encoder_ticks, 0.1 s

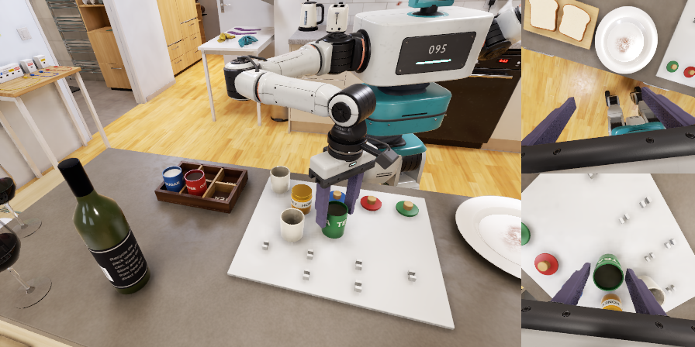R joints 89 67 -85 104 -89 94 17, 441 -357 983, 0 0 -100, 34 -94 0, 68. L joints 143 26 -114 86 -44 97 -127, 421 131 1235, 0 0 -100, 0 -100 0, 128. Torso joints 396. Base. Camera 866 -566 1445, -79 9 -60, 14 99 -5
3058,2812,1086,3227,1033,3121,2238,68,3672,2340,752,3026,1544,3150,601,128,396,0,0,2048

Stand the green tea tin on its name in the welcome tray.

3056,2813,1086,3228,1031,3119,2237,40,3672,2339,752,3025,1544,3150,601,128,396,0,0,2048
